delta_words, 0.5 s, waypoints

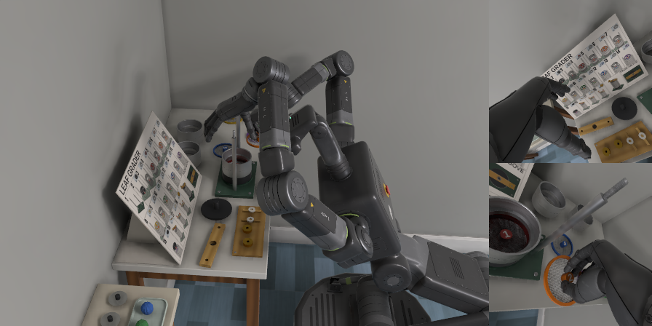R 50 1023 1563, 6 99 11, -88 0 47, 12, tips 15 34 124, 21 62 125, 4 62 125, -13 57 122, -28 59 109. L -38 782 1209, 0 100 0, 100 0 -8, 96, tips 15 12 123, 21 -106 124, 4 -106 125, -13 -107 122, -28 -104 102. Base. Camera 1132, 0 59 81, 100 0 0

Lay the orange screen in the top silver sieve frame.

R right 9 up 37 near 77 ccw 32 close 12t501510497i500494498m500495498r500501500l500501500 L right 0 tipaway 0 B500500500
